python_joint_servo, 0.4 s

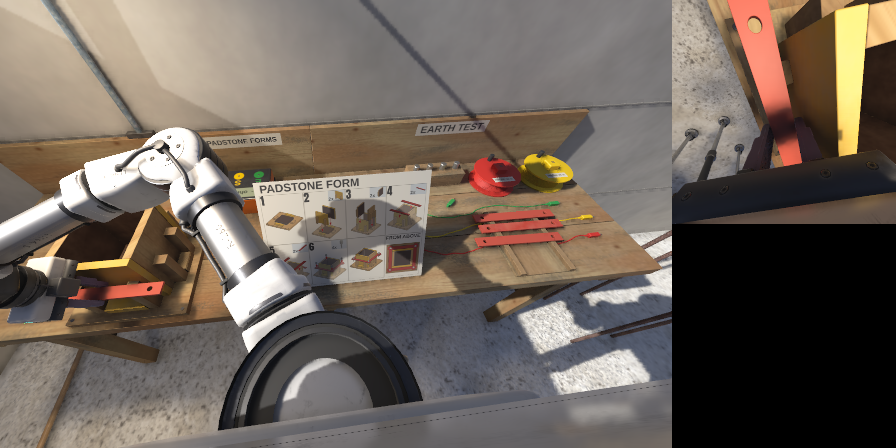R joints -24 102 -103 91 -90 89 26, 502 494 127, 27 -10 -96, 96 -1 27, 30. Torso joints 665. Base. Camera 244 -8 648, 60 -7 -80, -11 -99 0
arm.servo_j([-0.428, 1.779, -1.792, 1.592, -1.576, 1.554, 0.449])
arm.gripper.move(0.030)
torso.move(0.665)
base.move(0.000, 0.000, 0.000)

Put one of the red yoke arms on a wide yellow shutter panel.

arm.servo_j([-0.427, 1.777, -1.794, 1.589, -1.578, 1.553, 0.446])
arm.gripper.move(0.045)
